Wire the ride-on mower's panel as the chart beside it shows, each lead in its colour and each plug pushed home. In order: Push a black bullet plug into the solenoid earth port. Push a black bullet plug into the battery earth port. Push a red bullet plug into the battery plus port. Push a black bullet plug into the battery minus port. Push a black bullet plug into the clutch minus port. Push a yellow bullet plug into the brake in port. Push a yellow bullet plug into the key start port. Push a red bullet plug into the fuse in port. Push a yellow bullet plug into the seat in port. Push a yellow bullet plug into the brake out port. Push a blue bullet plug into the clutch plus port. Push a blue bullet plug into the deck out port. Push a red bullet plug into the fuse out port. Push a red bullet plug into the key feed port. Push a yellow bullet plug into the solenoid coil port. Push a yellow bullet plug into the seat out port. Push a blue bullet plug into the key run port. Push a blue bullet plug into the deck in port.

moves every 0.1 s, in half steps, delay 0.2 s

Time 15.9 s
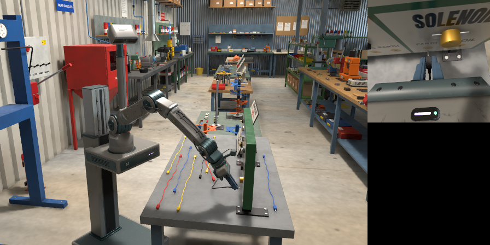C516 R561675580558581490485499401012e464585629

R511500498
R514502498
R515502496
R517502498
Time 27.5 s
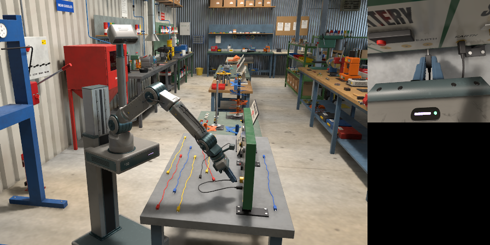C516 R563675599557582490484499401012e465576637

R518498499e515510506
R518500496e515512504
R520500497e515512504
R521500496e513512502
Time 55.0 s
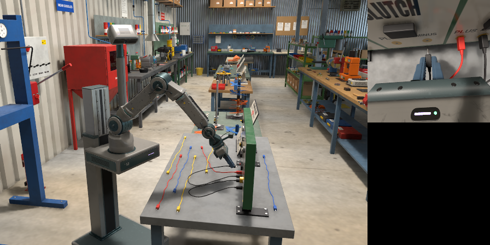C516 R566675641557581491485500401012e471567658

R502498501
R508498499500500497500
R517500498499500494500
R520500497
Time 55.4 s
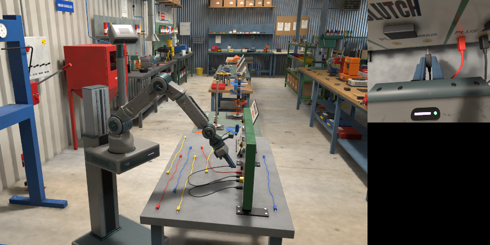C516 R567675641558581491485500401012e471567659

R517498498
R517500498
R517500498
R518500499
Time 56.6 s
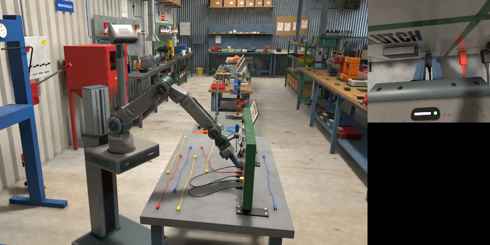C516 R574675640558581490484500401012e474571658

hold
hold
R499498502500500500500
hold
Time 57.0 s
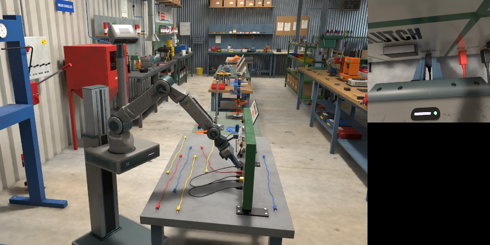C516 R574675640560579490484499401012e474570659

hold
hold
R500500500
hold
hold
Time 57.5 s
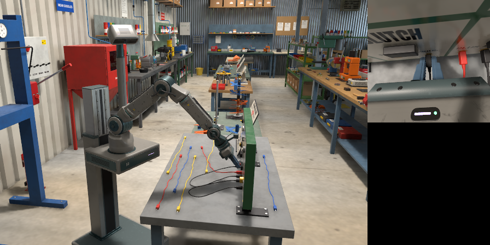C516 R574675640560580490484499401012e474570659

hold
R500500500500500500510
hold
hold
R486488502
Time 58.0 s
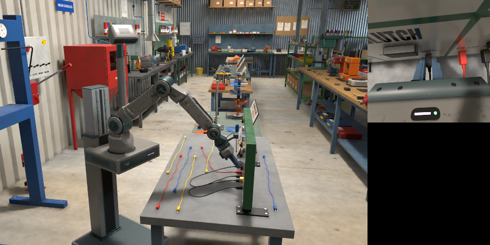C516 R574675640560580490484499401022e474570659

R465472506500498500500
R445454516500510500500
R432448524500528503500
R439454531500540503500
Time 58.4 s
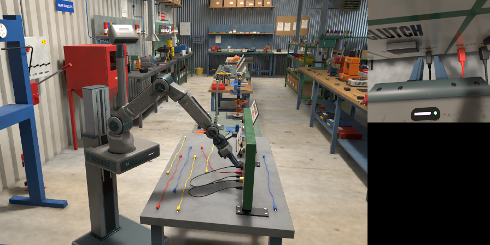C516 R569671640560580490484499401022e469564662

R451470528502546501500
R458482526500548500500
R459488527499552502500e502500640
R457492533499554502500e500512636
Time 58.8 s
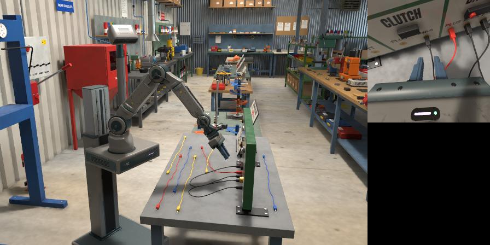C516 R556663647553580472452500412022e467555689

R456498532499556502500e500524633
R455502533500556500500e498534624
R455508533500556500500
R454512531499556502500
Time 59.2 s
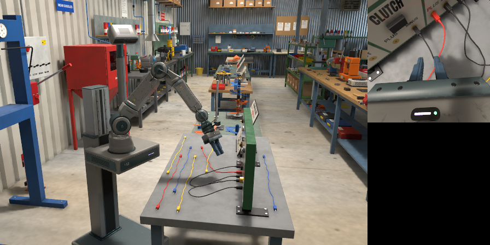C516 R546662654537581455422501437022e466559716

R458518529499556502500
R462524527500556500500
R467532520502556501500
R472536517502556501500
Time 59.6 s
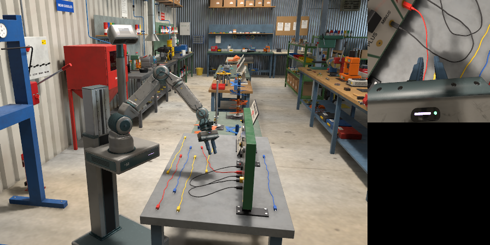C516 R538665659519581445405501469022e467569733

R479546514500556500500
R486554512500550500500
R492558507500536500500
R496550502500520500500
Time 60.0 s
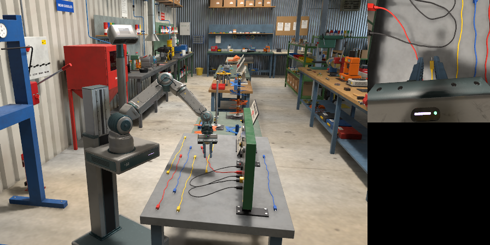C516 R533674663495582443400501510022e474582739

R497528500
hold
R498500499
hold
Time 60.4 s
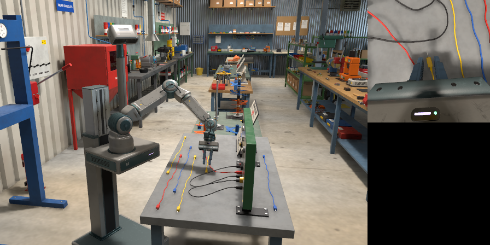C516 R532682664488582444403501523022e478588739

R500504500502498501500
R501512498500488500500
R500524497500478500500
R498536499500478500500
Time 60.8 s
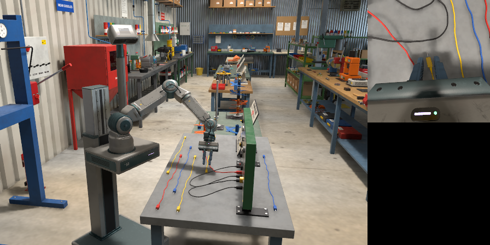C516 R532684663490582444402501519022e478588739

R500544500500484500500
R501540498500492500500
R500528500
R498512499
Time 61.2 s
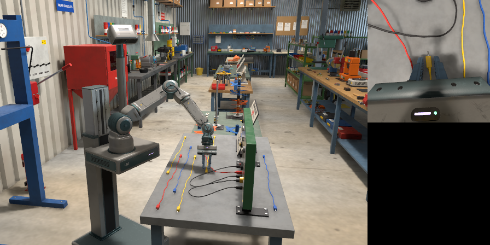C516 R532692663496582443400500507022e479591740

hold
hold
R500502500500500500478
hold
hold
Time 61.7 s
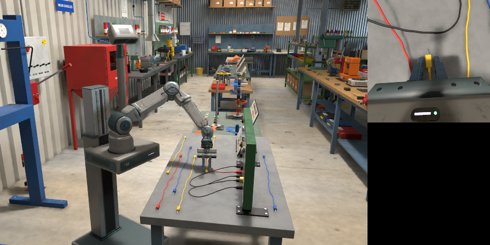C516 R532693663496582443400501507022e479592740

hold
R498502499
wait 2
R500478497500498500500
R502450494500494500500
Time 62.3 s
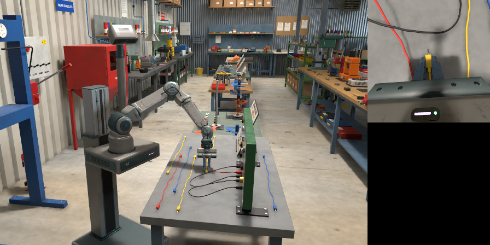C516 R532693663497582443400501507012e479592740

R508424483500480500500
R515414471500464500500
R520416460500454500500
R523426457500452500500
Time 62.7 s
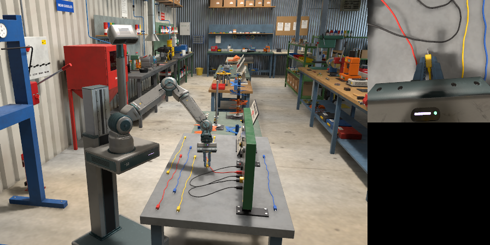C516 R535677659508582443401501488012e474580737

R527436455500450500500
R528440453500450500500
R528444451500450500500
R530446447500450500500
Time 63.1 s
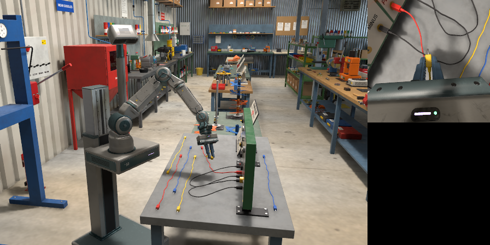C516 R539665651525582448410500457012e468564722

R532450449500450500500
R532452449501450498500
R529454449501452498500
R529456449500454500500e464476382
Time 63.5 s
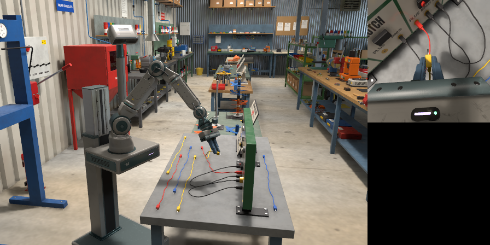C516 R547653638544581462435500424012e461552698

R529460452500456500500e470488391
R529462455502456501500e471498395
R531462453503454500500e476508399
R539464452501454498500e487520402
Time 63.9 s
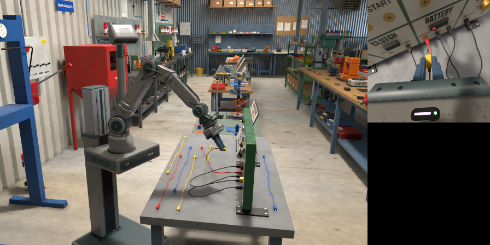C516 R553644628553582477463499407012e455549674

R546470459501462498500
R543484473500478500500
R534496488
R518500499
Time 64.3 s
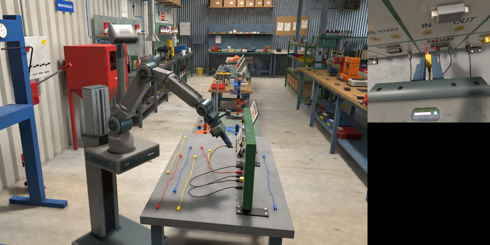C516 R560639620557582490484499401012e454554659

hold
hold
hold
hold
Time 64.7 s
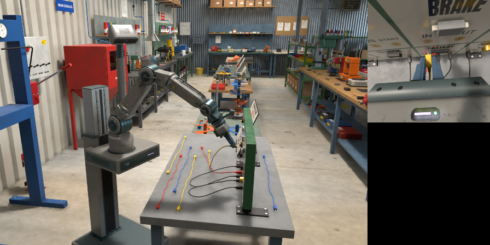C516 R563639620557582490484499401012e456555658

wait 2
R508500496501500496500
R516500495500500493500
R519500495499500494500
R518500496
R517500498
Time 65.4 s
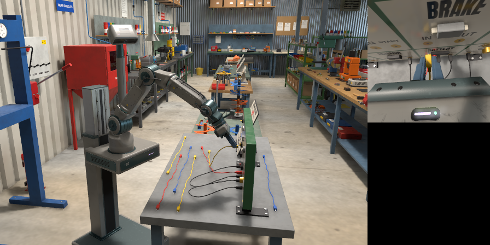C516 R565639619559580490484499401012e457556657

R517500498
R518500496
R522500497
R522500497
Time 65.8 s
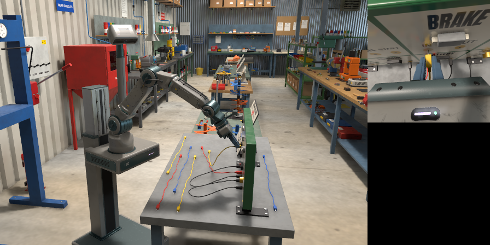C516 R569639619560580490484499401012e460558657

R522502497
R521502496
R512502497
R504502498
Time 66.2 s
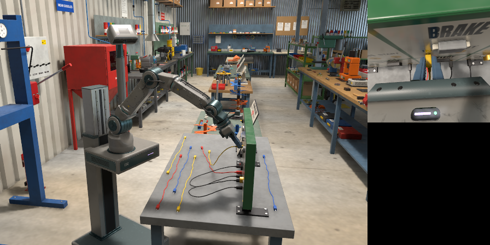C516 R570639618559580490484499401012e462559656

R497502500
R494502501
hold
hold
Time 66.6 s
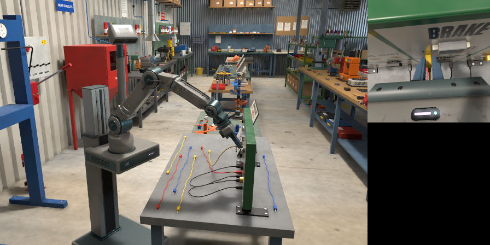C516 R570639618560579489484499401012e460559657

R500500500500500500500
hold
hold
hold
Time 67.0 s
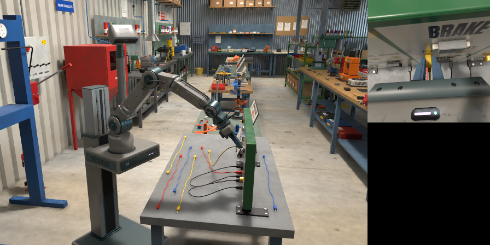C516 R570639618560579489484499401012e461559656

R498500499500500500510
hold
R497498500
R484486505
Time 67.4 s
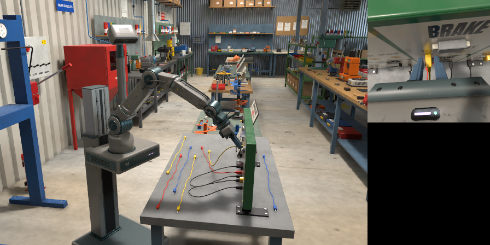C516 R570639618560579489484499401022e460559656

R466470509502498501500
R453462539502488501500
R450466575500474503500
R460482605499462502500
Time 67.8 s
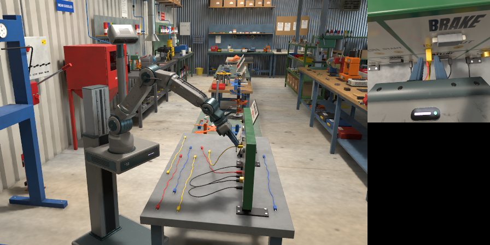C516 R563633624560579493490499401022e454553658

R471500621499456502500
R479516627502454501500
R483524628502454501500
R483530625500454503500
